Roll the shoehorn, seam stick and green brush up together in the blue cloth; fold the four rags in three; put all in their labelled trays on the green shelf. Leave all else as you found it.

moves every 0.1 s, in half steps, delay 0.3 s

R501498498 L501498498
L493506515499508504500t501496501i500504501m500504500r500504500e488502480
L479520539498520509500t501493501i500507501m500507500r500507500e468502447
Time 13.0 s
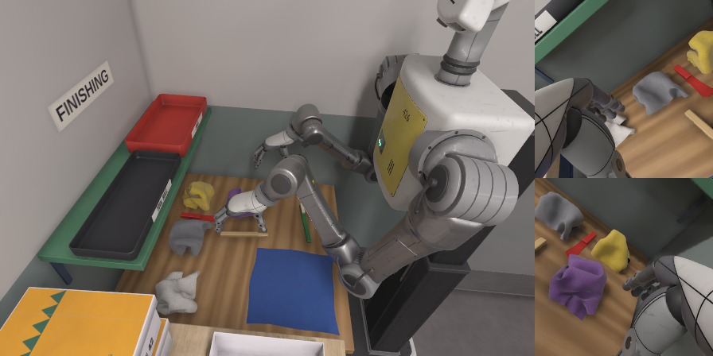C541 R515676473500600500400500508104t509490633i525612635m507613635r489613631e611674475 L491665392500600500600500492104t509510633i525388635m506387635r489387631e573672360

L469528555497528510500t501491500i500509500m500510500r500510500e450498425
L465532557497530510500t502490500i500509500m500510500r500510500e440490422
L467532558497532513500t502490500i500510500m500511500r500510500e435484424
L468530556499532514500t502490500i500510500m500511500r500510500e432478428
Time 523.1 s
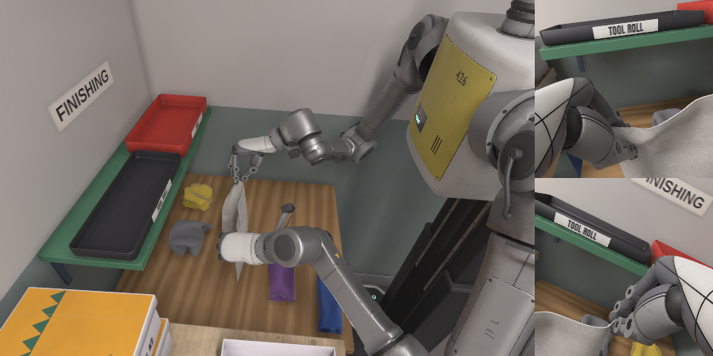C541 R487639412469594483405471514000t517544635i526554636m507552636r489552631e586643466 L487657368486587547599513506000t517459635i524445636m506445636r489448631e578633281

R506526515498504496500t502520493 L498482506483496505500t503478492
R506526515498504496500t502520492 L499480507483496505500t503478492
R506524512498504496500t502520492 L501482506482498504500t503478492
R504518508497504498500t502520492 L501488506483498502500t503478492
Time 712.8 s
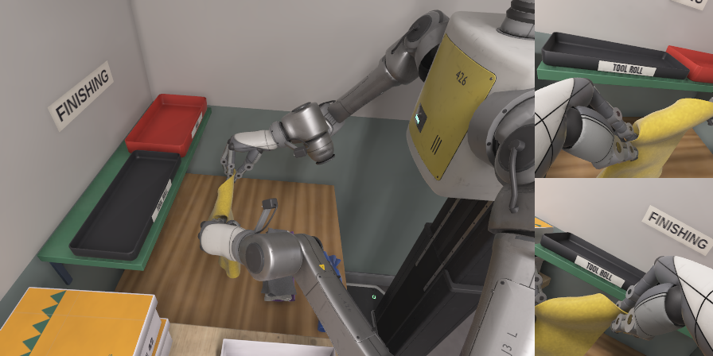C541 R485623396462591484408462506000t518546635i525555636m506550633r489551631e557628476 L482637368502567574600500498000t517461636i525446636m507445637r489449632e564613262

Rt502521492 Lt502485496
Rt502521492 Lt502485495
Rt502521492 Lt502485495
Rt502521492 Lt502485495
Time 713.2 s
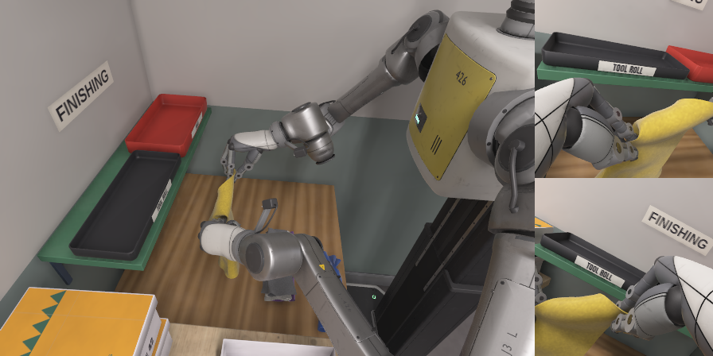C541 R485623396462591484408462506000t518546635i525555636m506550633r489551631e557628476 L482637368502567574600500498000t517461636i525446636m507445637r489449632e564613262

Rt502521492 Lt502485496
Rt502521492 Lt502485496
Rt502521492 Lt502485496
Rt502521492 Lt502485495
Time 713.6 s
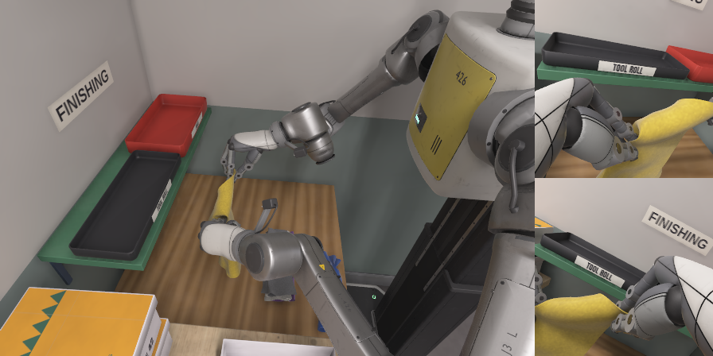C541 R485623396462591484408462506000t518546635i525555636m506550633r489551631e557628476 L482637368502567574600500498000t517461636i525446636m507445637r489449632e564613262

Rt502521492 Lt502485495
Rt502521492 Lt502485495
Rt502521492 Lt502485496
Rt502521492 Lt502485496
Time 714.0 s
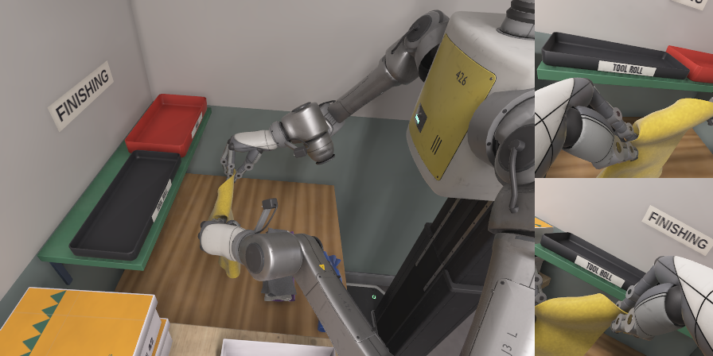C541 R485623396462591484408462506000t518546635i525555636m506550633r489551631e557628476 L482637368502567574600500498000t517461636i525446636m507445637r489449632e564613262

Rt502521492 Lt502485496
Rt502521492 Lt502485495
Rt502521492 Lt502485495
Rt502521492 Lt502485495
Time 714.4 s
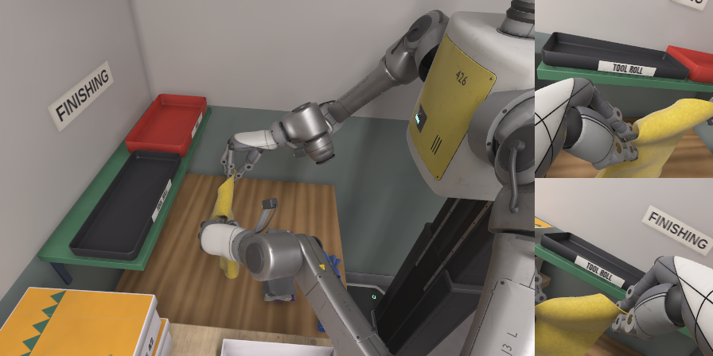C541 R485623396462591484408462506000t518546635i525555636m506550633r489551631e557628476 L482637368502567574600500498000t517461636i525446636m507445637r489449632e564613262

Rt502521492 Lt502485496
Rt502521492 Lt502485496
Rt502521492 Lt502485496
Rt502521492 Lt502485495
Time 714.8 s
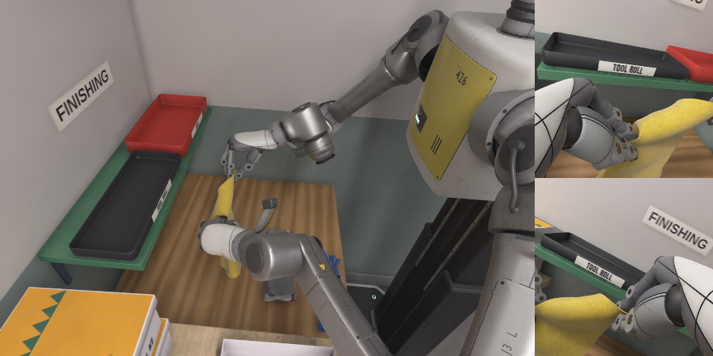C541 R485623396462591484408462506000t518546635i525555636m506550633r489551631e557628476 L482637368502567574600500498000t517461636i525446636m507445637r489449632e564613262

Rt502521492 Lt502485495
Rt502521492 Lt502485495
Rt502521492 Lt502485496
Rt502521492 Lt502485496
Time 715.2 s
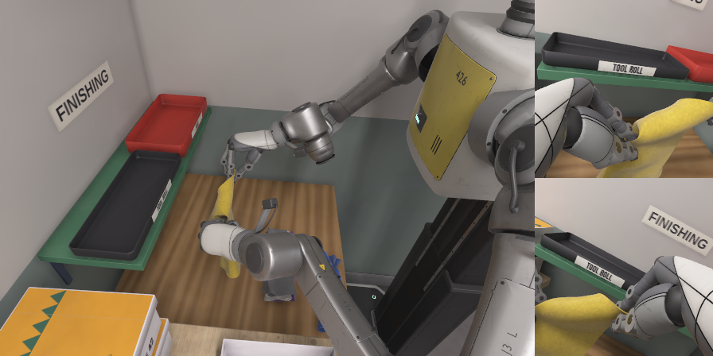C541 R485623396462591484408462506000t518546635i525555636m506550633r489551631e557628476 L482637368502567574600500498000t517461636i525446636m507445637r489449632e564613262

Rt502521492 Lt502485496
Rt502521492 Lt502485495
Rt502521492 Lt502485495
Rt502521492 Lt502485495
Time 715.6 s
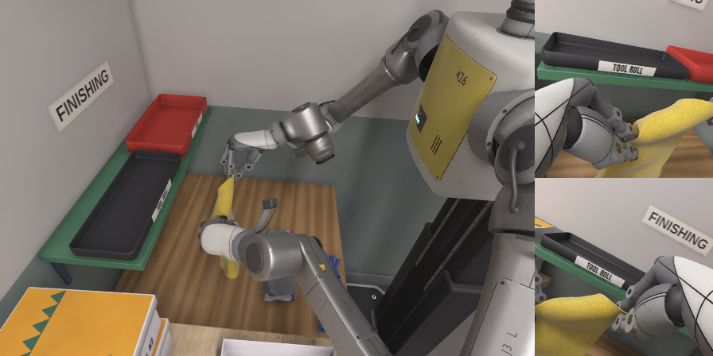C541 R485623396462591484408462506000t518546635i525555636m506550633r489551631e557628476 L482637368502567574600500498000t517461636i525446636m507445637r489449632e564613262

Rt502521492 Lt502485496
Rt502521492 Lt502485496
Rt502521492 Lt502485496
Rt502521492 Lt502485495
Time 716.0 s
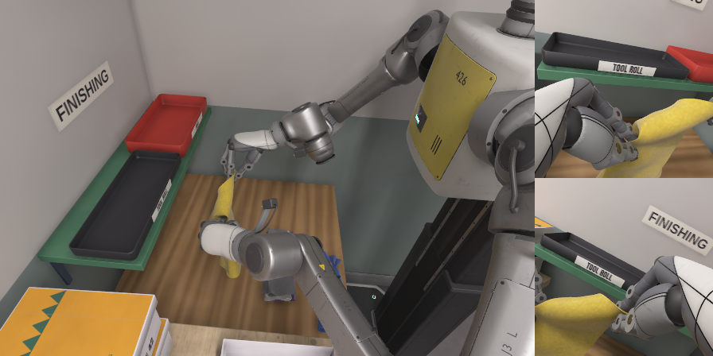C541 R485623396462591484408462506000t518546635i525555636m506550633r489551631e557628476 L482637368502567574600500498000t517461636i525446636m507445637r489449632e564613262

Rt502521492 Lt502485495
Rt502521492 Lt502485495
Rt502521492 Lt502485496
Rt502521492 Lt502485496
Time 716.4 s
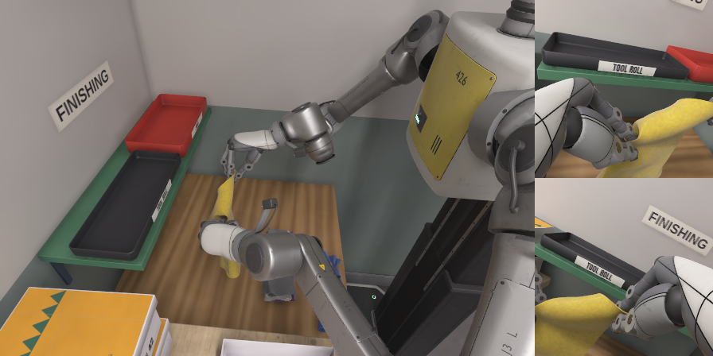C541 R485623396462591484408462506000t518546635i525555636m506550633r489551631e557628476 L482637368502567574600500498000t517461636i525446636m507445637r489449632e564613262

Rt502521492 Lt502485496
Rt502521492 Lt502485495
Rt502521492 Lt502485495
Rt502521492 Lt502485495
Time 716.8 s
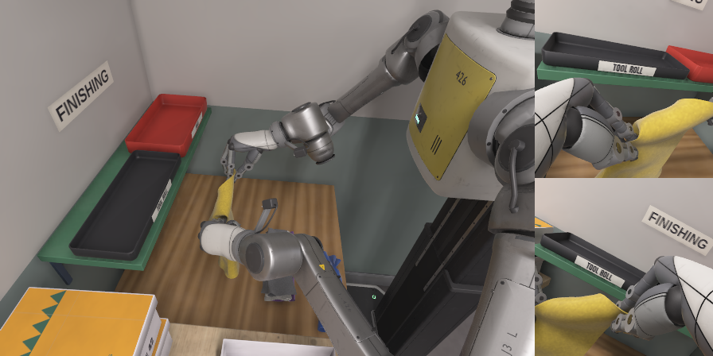C541 R485623396462591484408462506000t518546635i525555636m506550633r489551631e557628476 L482637368502567574600500498000t517461636i525446636m507445637r489449632e564613262

Rt502521492 Lt502485496
Rt502521492 Lt502485496
Rt502521492 Lt502485496
Rt502521492 Lt502485495
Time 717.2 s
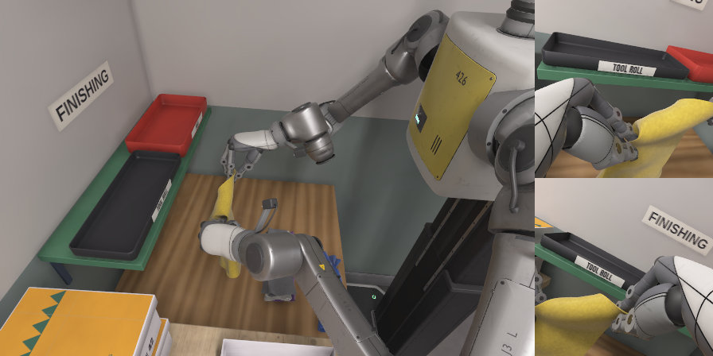C541 R485623396462591484408462506000t518546635i525555636m506550633r489551631e557628476 L482637368502567574600500498000t517461636i525446636m507445637r489449632e564613262

Rt502521492 Lt502485495
Rt502521492 Lt502485495
Rt502521492 Lt502485496
Rt502521492 Lt502485496
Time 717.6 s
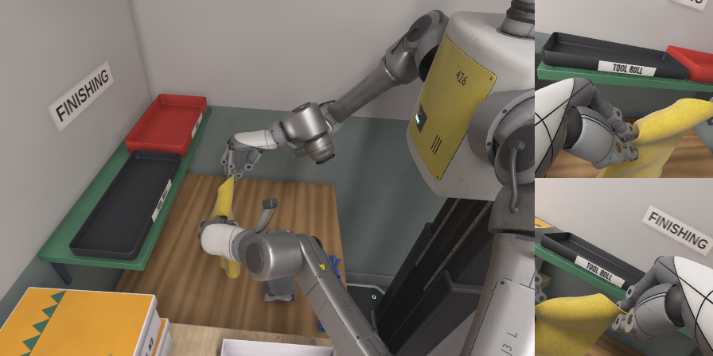C541 R485623396462591484408462506000t518546635i525555636m506550633r489551631e557628476 L482637368502567574600500498000t517461636i525446636m507445637r489449632e564613262

Rt502521492 Lt502485496
Rt502521492 Lt502485495
Rt502521492 Lt502485495
Rt502521492 Lt502485495
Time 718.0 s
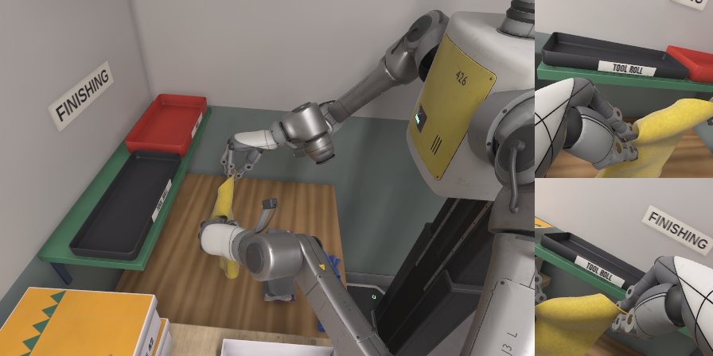C541 R485623396462591484408462506000t518546635i525555636m506550633r489551631e557628476 L482637368502567574600500498000t517461636i525446636m507445637r489449632e564613262

Rt502521492 Lt502485496
Rt502521492 Lt502485496
Rt502521492 Lt502485496
Rt502521492 Lt502485495
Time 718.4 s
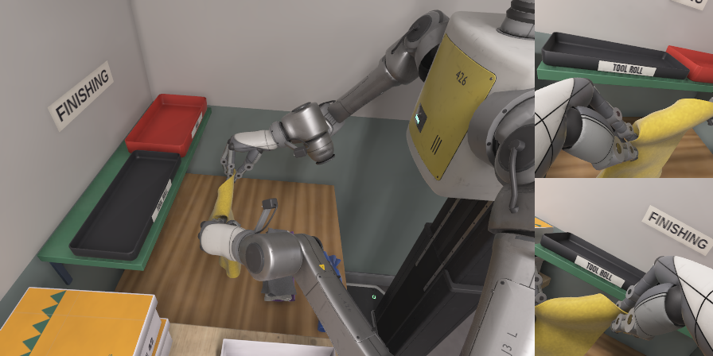C541 R485623396462591484408462506000t518546635i525555636m506550633r489551631e557628476 L482637368502567574600500498000t517461636i525446636m507445637r489449632e564613262

Rt502521492 Lt502485495
Rt502521492 Lt502485495
Rt502521492 Lt502485496
Rt502521492 Lt502485496
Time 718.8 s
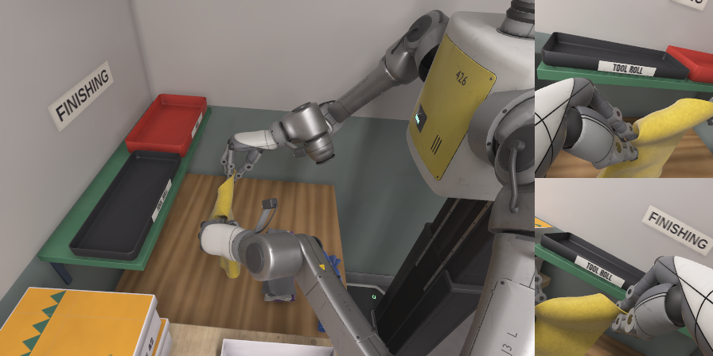C541 R485623396462591484408462506000t518546635i525555636m506550633r489551631e557628476 L482637368502567574600500498000t517461636i525446636m507445637r489449632e564613262

Rt502521492 Lt502485496
Rt502521492 Lt502485495
Rt502521492 Lt502485495
Rt502521492 Lt502485495
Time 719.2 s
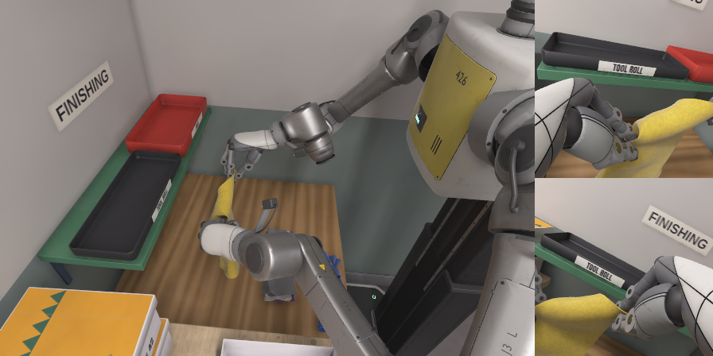C541 R485623396462591484408462506000t518546635i525555636m506550633r489551631e557628476 L482637368502567574600500498000t517461636i525446636m507445637r489449632e564613262

Rt502521492 Lt502485496
Rt502521492 Lt502485496
Rt502521492 Lt502485496
Rt502521492 Lt502485495
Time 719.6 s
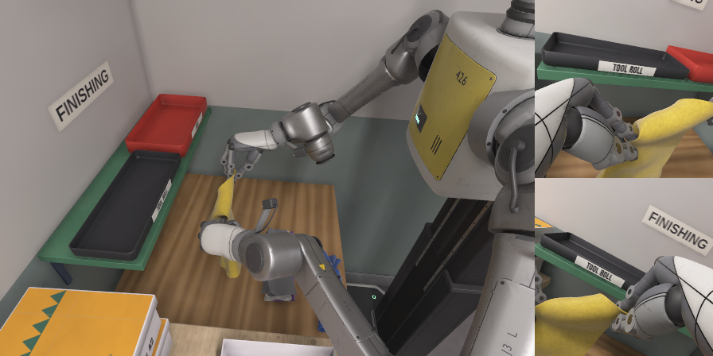C541 R485623396462591484408462506000t518546635i525555636m506550633r489551631e557628476 L482637368502567574600500498000t517461636i525446636m507445637r489449632e564613262

Rt502521492 L503502505t501489497i499503499m500502498r500496500
Rt502521492 L503504510t500501498i500492501m500492499r500488500
Rt502521492 L504504511t498510499i499488500m500484499r500484500
Rt502521492 L504502508t499505500i500492500m499495500r500494500
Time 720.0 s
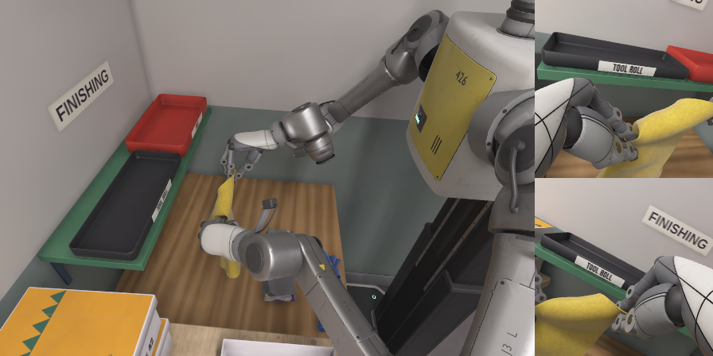C541 R485623396462591484408462506000t518546635i525555636m506550633r489551631e557628476 L482637368502567574600500498000t517461636i525446636m507445637r489449632e564613262

Rt502521492 L502498501505502504500t501496500i500498499m500504500r500502500
Rt502521492 L499492492511502506500t501495499i500499499m500504499r500501500
Rt502521492 L498484480514502508500t500501499i500496499m500497499r500495500
Rt502521492 L495480473514504508500t499508500i500492500m500491500r500491500
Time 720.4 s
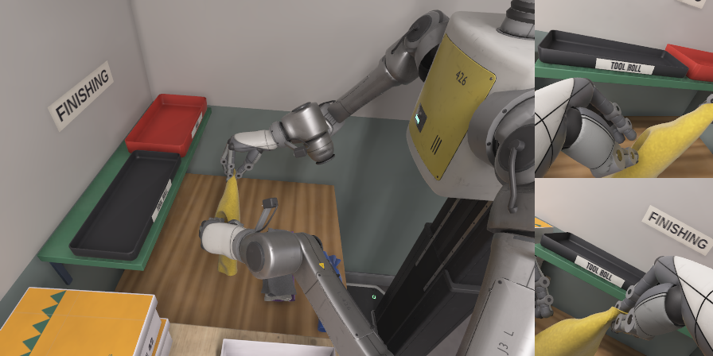C541 R485623396462591484408462506000t518546635i525555636m506550633r489551631e557628476 L482638369502567574600500498015t516467635i525438636m507433636r489435632e564614263

Rt502521492 L497482475515504507500t498510500i500490500m500489500r500490500
Rt502521492 L496486482515504507500t500501500i500499500m500499500r500499500
Rt502521492 L497492490518504509500t500501500i500499500m499500500r500499500
Rt502521492 L498498499521504512500t500503500i500497500m500498500r500497500
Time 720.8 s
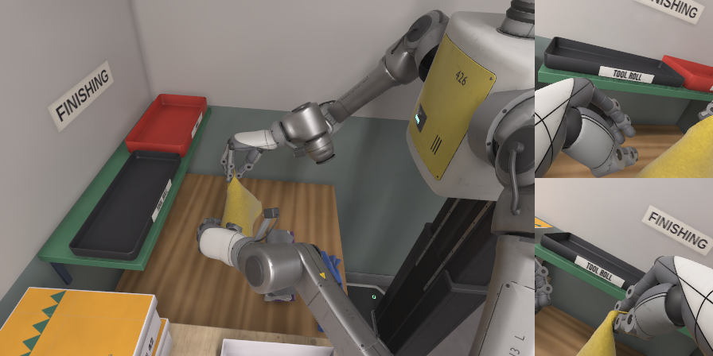C541 R485623396462591484408462506000t518546635i525555636m506550633r489551631e557628476 L481635366500561580600505496015t516465634i525434635m507433635r489433632e567612260

Rt502521492 L502502504524504511500t499508500i500492500m500492500r500492500
Rt502521492 L502504507526506513500t498510500i500490500m500490500r500490500
Rt502521492 L501506511526506513500t498511500i500489500m500489500r500490500
Rt502521492 L500508516524506514500t498509500i500490500m500490500r500491500
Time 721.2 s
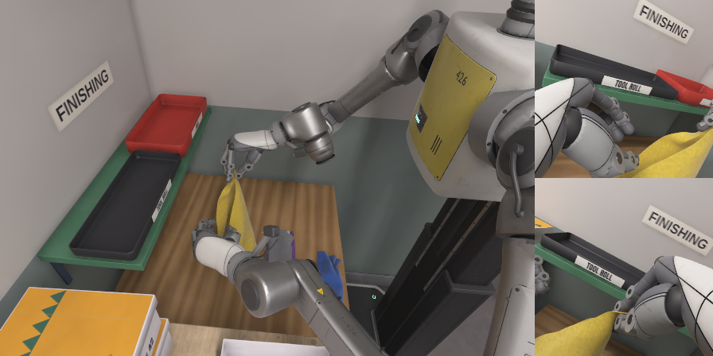C541 R485623396462591484408462506000t518546635i525555636m506550633r489551631e557628476 L480633363500550587599512494024t515469634i525429635m506429635r489428632e570612258

Rt502521492 L504512521526506513500i500494500m500494500
Rt502521492 L504514524524506511500
Rt502521492 L505512519517504508500
Rt502521492
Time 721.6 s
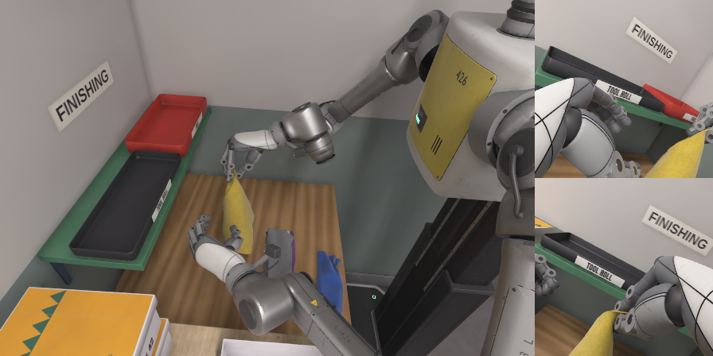C541 R485623396462591484408462506000t518546635i525555636m506550633r489551631e557628476 L480634365500533594597522492050t513482634i525416635m506416636r489416632e572615260

Rt502521492 L502498504
Rt502521492
Rt502521492
Rt502521492
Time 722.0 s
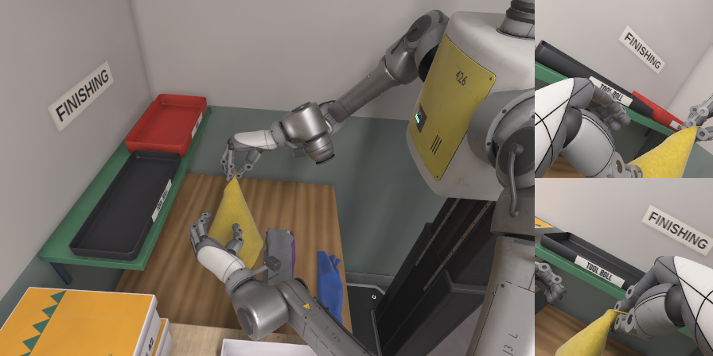C541 R485623396462591484408462506000t518546635i525555636m506550633r489551631e557628476 L480636369501521598595529493055t513484634i525413635m506413636r489413632e570618264

Rt502521492
Rt502521492
Rt502521492
Rt502521492
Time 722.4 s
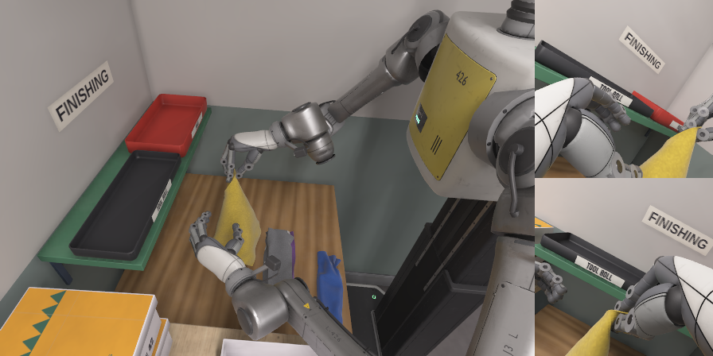C541 R485623396462591484408462506000t518546635i525555636m506550633r489551631e557628476 L480636369501522598595529493055t513484634i525413635m506413636r489413632e570618264

Rt502521492
Rt502521492
Rt502521492
Rt502521492
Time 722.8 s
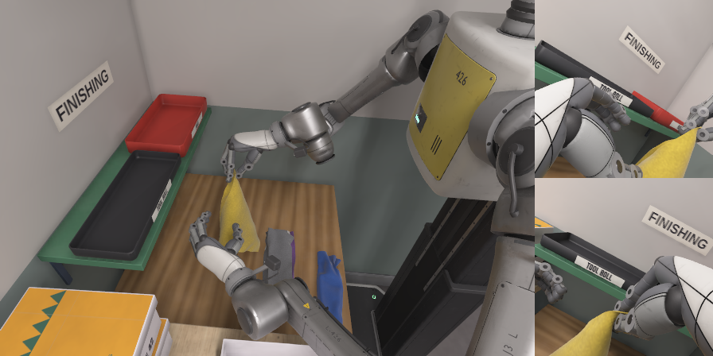C541 R485623396462591484408462506000t518546635i525555636m506550633r489551631e557628476 L480636369501522598595529493055t513484634i525413635m506413636r489413632e570618264

Rt502521492
Rt502521492
Rt502521492
Rt502521492
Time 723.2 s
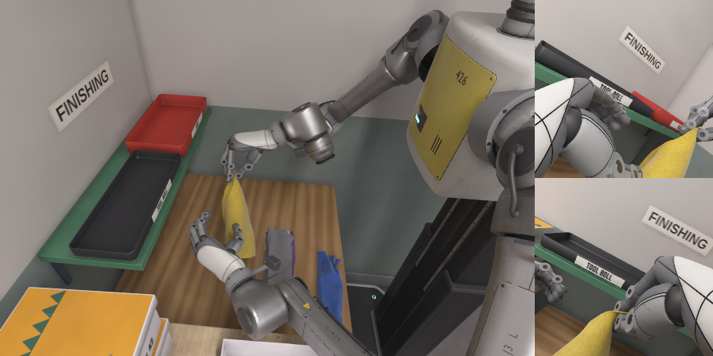C541 R485623396462591484408462506000t518546635i525555636m506550633r489551631e557628476 L480636369501522598595529493055t513484634i525413635m506413636r489413632e570618264

Rt502521492
Rt502521492
Rt502521492
Rt502521492
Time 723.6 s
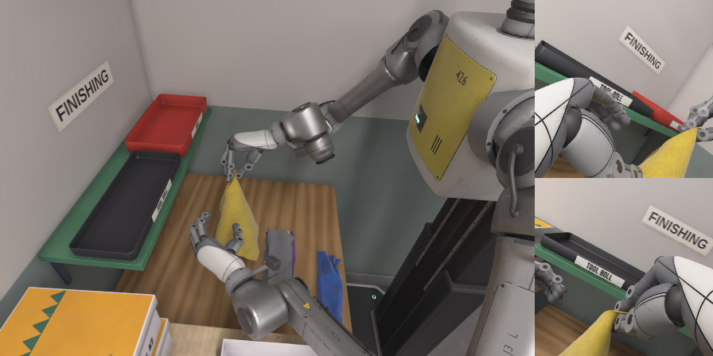C541 R485623396462591484408462506000t518546635i525555636m506550633r489551631e557628476 L480636369501522598595529493055t513484634i525413635m506413636r489413632e570618264

Rt502521492
Rt502521492
Rt502521492
Rt502521492
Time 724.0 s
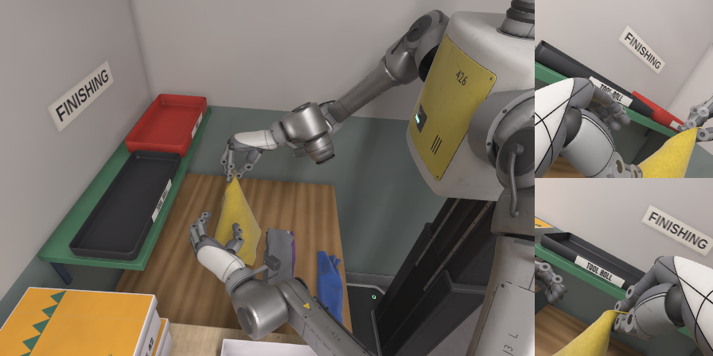C541 R485623396462591484408462506000t518546635i525555636m506550633r489551631e557628476 L480636369501522598595529493055t513484634i525413635m506413636r489413632e570618264

Rt502521492
Rt502521492
Rt502521492
Rt502521492
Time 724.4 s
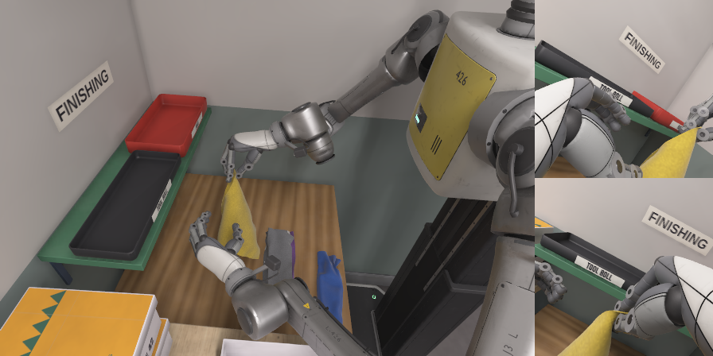C541 R485623396462591484408462506000t518546635i525555636m506550633r489551631e557628476 L480636369501522598595529493055t513484634i525413635m506413636r489413632e570618264

Rt502521492
Rt502521492
Rt502521492
Rt502521492
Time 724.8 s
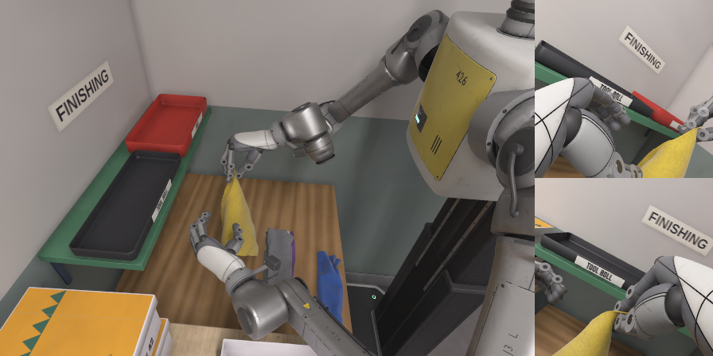C541 R485623396462591484408462506000t518546635i525555636m506550633r489551631e557628476 L480636369501522598595529493055t513484634i525413635m506413636r489413632e570618264

Rt502521492
Rt502521492
Rt502521492
Rt502521492
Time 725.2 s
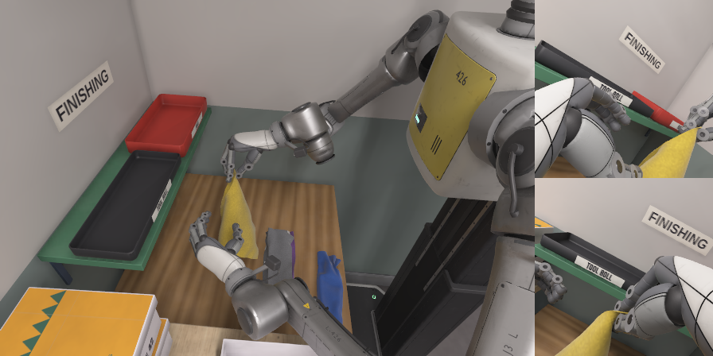C541 R485623396462591484408462506000t518546635i525555636m506550633r489551631e557628476 L480636369501522598595529493055t513484634i525413635m506413636r489413632e570618264

Rt502521492
Rt502521492
Rt502521492
Rt502521492
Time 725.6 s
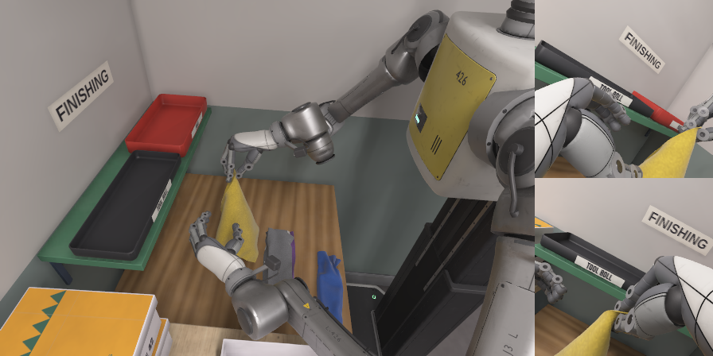C541 R485623396462591484408462506000t518546635i525555636m506550633r489551631e557628476 L480636369501522598595529493055t513484634i525413635m506413636r489413632e570618264

Rt502521492
Rt502521492
Rt502521492
Rt502521492
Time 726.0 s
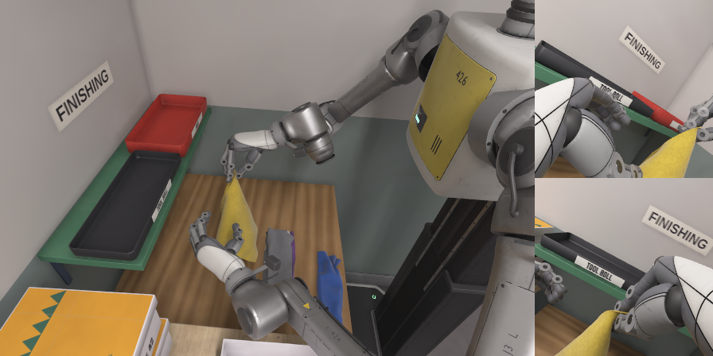C541 R485623396462591484408462506000t518546635i525555636m506550633r489551631e557628476 L480636369501522598595529493055t513484634i525413635m506413636r489413632e570618264

Rt502521492
Rt502521492
Rt502521492
Rt502521492
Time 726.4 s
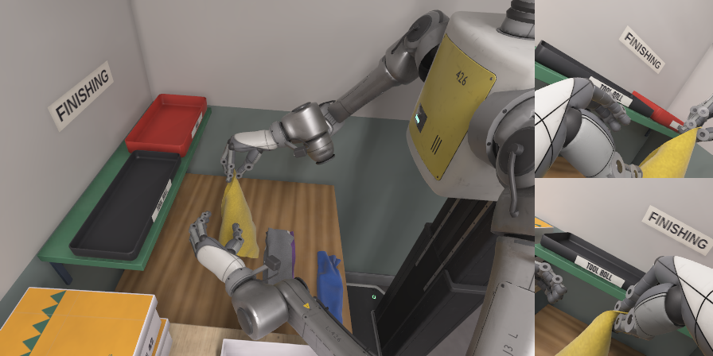C541 R485623396462591484408462506000t518546635i525555636m506550633r489551631e557628476 L480636369501522598595529493055t513484634i525413635m506413636r489413632e570618264

Rt502521492
Rt502521492
Rt502521492
Rt502521492
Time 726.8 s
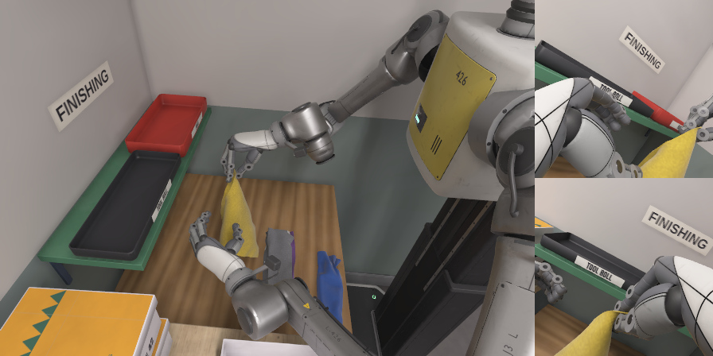C541 R485623396462591484408462506000t518546635i525555636m506550633r489551631e557628476 L480636369501522598595529493055t513484634i525413635m506413636r489413632e570618264

Rt502521492
Rt502521492
Rt502521492
Rt502521492
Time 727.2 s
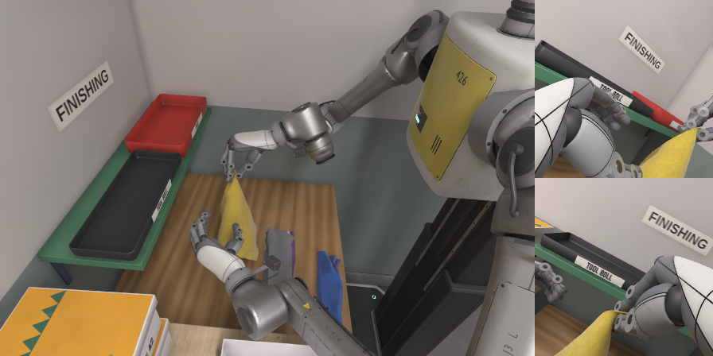C541 R485623396462591484408462506000t518546635i525555636m506550633r489551631e557628476 L480636369501522598595529493055t513484634i525413635m506413636r489413632e570618264

Rt502521492
Rt502521492
Rt502521492
Rt502521492
Rt502521492
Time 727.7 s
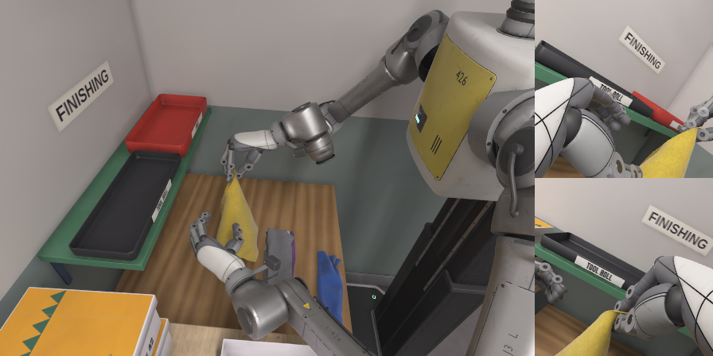C541 R485623396462591484408462506000t518546635i525555636m506550633r489551631e557628476 L480636369501522598595529493055t513484634i525413635m506413636r489413632e570618264

Rt502521492
Rt502521492
Rt502521492
Rt502521492
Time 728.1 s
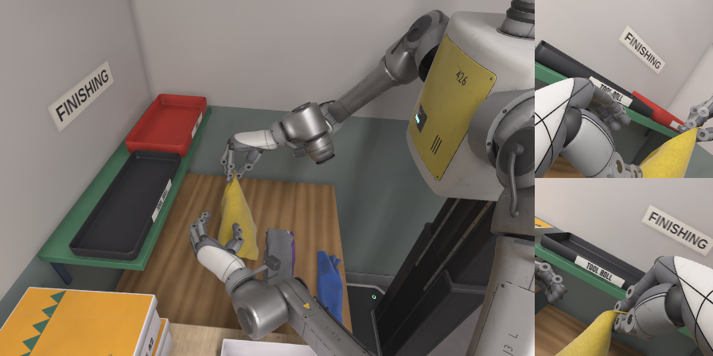C541 R485623396462591484408462506000t518546635i525555636m506550633r489551631e557628476 L480636369501522598595529493055t513484634i525413635m506413636r489413632e570618264

Rt502521492
Rt502521492
Rt502521492
Rt502521492
Rt502521492
Rt502521492
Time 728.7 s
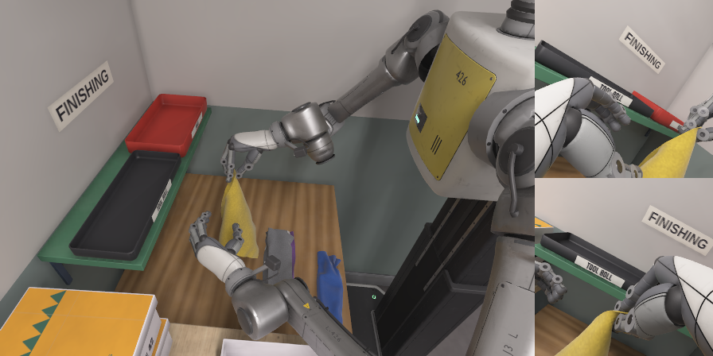C541 R485623396462591484408462506000t518546635i525555636m506550633r489551631e557628476 L480636369501522598595529493055t513484634i525413635m506413636r489413632e570618264

Rt502521492
Rt502521492
Rt502521492
Rt502521492
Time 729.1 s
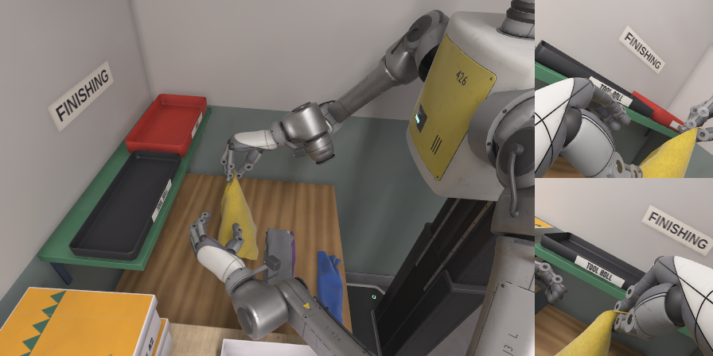C541 R485623396462591484408462506000t518546635i525555636m506550633r489551631e557628476 L480636369501522598595529493055t513484634i525413635m506413636r489413632e570618264

Rt502521492
Rt502521492
Rt502521492
Rt502521492
Rt502521492
Rt502521492
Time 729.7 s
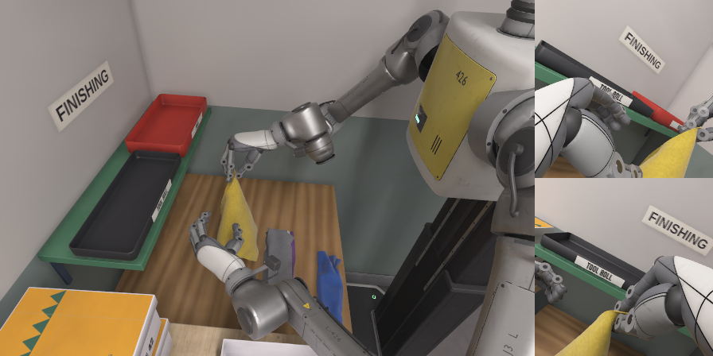C541 R485623396462591484408462506000t518546635i525555636m506550633r489551631e557628476 L480636369501522598595529493055t513484634i525413635m506413636r489413632e570618264

Rt502521492
Rt502521492
Rt502521492
Rt502521492
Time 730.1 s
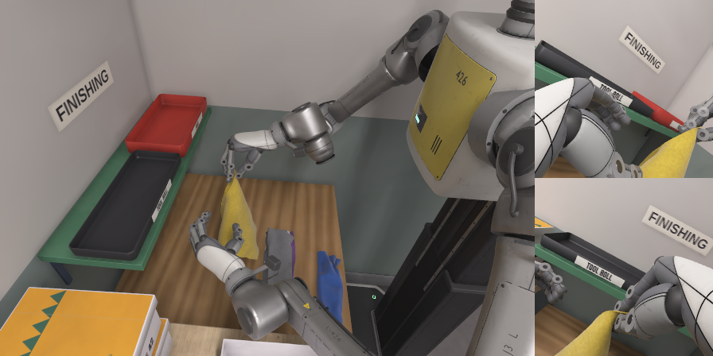C541 R485623396462591484408462506000t518546635i525555636m506550633r489551631e557628476 L480636369501522598595529493055t513484634i525413635m506413636r489413632e570618264

Rt502521492
Rt502521492
Rt502521492
Rt502521492
Rt502521492
Rt502521492
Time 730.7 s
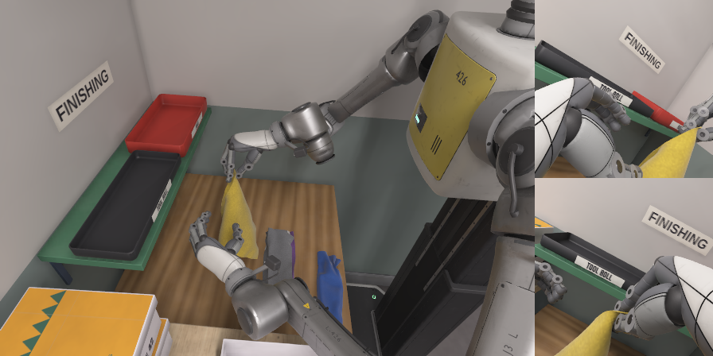C541 R485623396462591484408462506000t518546635i525555636m506550633r489551631e557628476 L480636369501522598595529493055t513484634i525413635m506413636r489413632e570618264

Rt502521492
Rt502521492
Rt502521492
Rt502521492
